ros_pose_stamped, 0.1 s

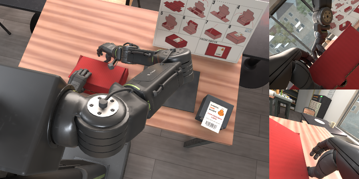R 432 -37 861, -16 34 -93, 65 74 16, 28, tips 15 18 105, 20 59 105, 5 59 105, -8 34 56, -18 33 50. L 291 -11 913, 49 -2 -87, -86 18 -48, 60, tips 12 3 104, 17 -71 105, 3 -69 105, -11 -68 102, -24 -67 92. Base. Camera 25 -288 1812, 29 7 -95, 22 -98 -1
right_pose: {position: {x: 0.4320, y: -0.0373, z: 0.8611}, orientation: {x: -0.333, y: -0.923, z: -0.137, w: 0.134}}
right_gripper: {position: 0.0277}
right_thumb: {thumb_x: 0.0150, thumb_y: 0.0184, thumb_z: 0.1050}
right_index: {index_x: 0.0203, index_y: 0.0588, index_z: 0.1052}
right_middle: {middle_x: 0.0054, middle_y: 0.0587, middle_z: 0.1052}
right_ring: {ring_x: -0.0082, ring_y: 0.0338, ring_z: 0.0558}
right_little: {little_x: -0.0177, little_y: 0.0331, little_z: 0.0503}
left_pose: {position: {x: 0.2907, y: -0.0114, z: 0.9131}, orientation: {x: -0.616, y: 0.746, z: -0.170, w: 0.186}}
left_gripper: {position: 0.0602}
left_thumb: {thumb_x: 0.0118, thumb_y: 0.0033, thumb_z: 0.1040}
left_index: {index_x: 0.0173, index_y: -0.0705, index_z: 0.1054}
left_middle: {middle_x: 0.0033, middle_y: -0.0686, middle_z: 0.1051}
left_ring: {ring_x: -0.0106, ring_y: -0.0676, ring_z: 0.1024}
left_little: {little_x: -0.0237, little_y: -0.0672, little_z: 0.0924}
base: {forward: 0.0000, left: 0.0000, turn_left: 0.000}

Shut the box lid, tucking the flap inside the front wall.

right_pose: {position: {x: 0.4323, y: -0.0374, z: 0.8610}, orientation: {x: -0.334, y: -0.923, z: -0.137, w: 0.133}}
right_thumb: {thumb_x: 0.0153, thumb_y: 0.0179, thumb_z: 0.1043}
right_index: {index_x: 0.0203, index_y: 0.0589, index_z: 0.1052}
right_middle: {middle_x: 0.0053, middle_y: 0.0584, middle_z: 0.1052}
right_ring: {ring_x: -0.0082, ring_y: 0.0338, ring_z: 0.0557}
right_little: {little_x: -0.0175, little_y: 0.0331, little_z: 0.0504}
left_pose: {position: {x: 0.2840, y: -0.0109, z: 0.9137}, orientation: {x: -0.629, y: 0.760, z: -0.112, w: 0.119}}
left_gripper: {position: 0.0802}
left_thumb: {thumb_x: 0.0128, thumb_y: 0.0073, thumb_z: 0.1040}
left_index: {index_x: 0.0173, index_y: -0.0867, index_z: 0.1043}
left_middle: {middle_x: 0.0033, middle_y: -0.0841, middle_z: 0.1051}
left_ring: {ring_x: -0.0106, ring_y: -0.0816, ring_z: 0.1024}
left_little: {little_x: -0.0246, little_y: -0.0819, little_z: 0.0890}
base: {forward: 0.0000, left: 0.0001, turn_left: 0.000}
